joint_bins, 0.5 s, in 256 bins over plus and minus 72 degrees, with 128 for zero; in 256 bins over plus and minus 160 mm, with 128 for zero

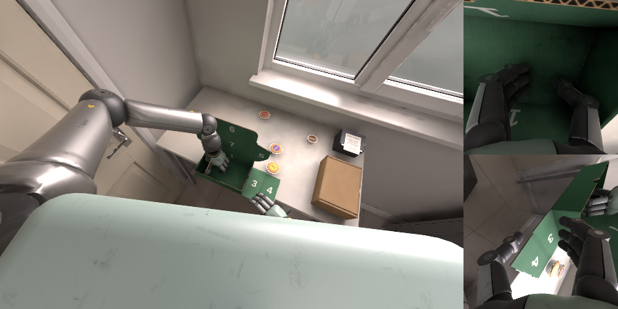R joints 14 61 -100 125 33 -22 24, 266 -95 41, 52 57 -64, 43 47 77, 59, tips 0 -39 145, 23 38 147, 0 38 147, -23 38 146. L joints 73 28 -110 97 -61 -19 49, 442 119 21, 2 -3 -100, 31 95 -2, 39, tips 0 29 145, 23 -28 146, 0 -28 146, -23 -28 147. Torso joints 896. Base. Head 7 61. Camera 114 6 755, 48 6 -88, 12 -99 0

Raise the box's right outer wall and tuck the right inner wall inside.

134 127 127 120 123 132 136 121 128 128 128 128 128 128 128 128 128 128 128 128 128 128 128 128 128 128 128 87 128 129 128 128 128 128 128 128 128 128 128 128 128 128 128 128 128 128
